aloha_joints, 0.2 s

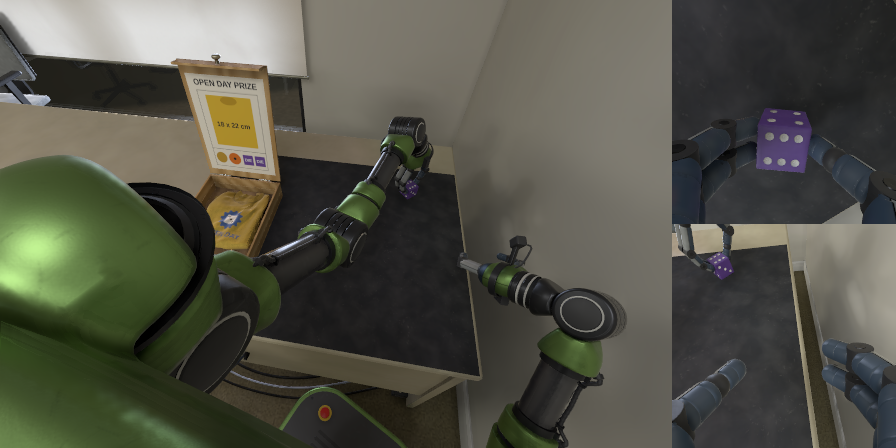R joints -8 8 126 52 -95 78, 563 -32 159, 69 33 -64, 43 -90 0, 62, tips 0 -40 145, 12 39 147, -12 39 147. L joints 4 47 60 17 -71 153, 785 240 67, 0 0 -100, 92 -38 0, 35, tips 0 26 145, 12 -26 146, -12 -27 146. Torso joints 460. Base. Head 35 52. Camera 96 44 717, 50 36 -79, 58 -81 0
[0.070, 0.817, 1.046, 0.304, -1.231, 2.671, 0.28, 0.000, 0.026, 0.145, 0.012, -0.026, 0.146, -0.012, -0.027, 0.146, -0.142, 0.135, 2.205, 0.914, -1.650, 1.353, 0.49, 0.000, -0.040, 0.145, 0.012, 0.039, 0.147, -0.012, 0.039, 0.147, 0.460, 0.000, 0.000, 0.000, 0.619, 0.900]

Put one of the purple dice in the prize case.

[0.071, 0.816, 1.054, 0.303, -1.239, 2.672, 0.16, 0.000, 0.015, 0.142, 0.012, -0.017, 0.144, -0.012, -0.016, 0.144, -0.142, 0.135, 2.206, 0.914, -1.650, 1.353, 0.49, 0.000, -0.040, 0.146, 0.012, 0.039, 0.147, -0.012, 0.039, 0.147, 0.460, 0.000, 0.000, 0.000, 0.616, 0.901]
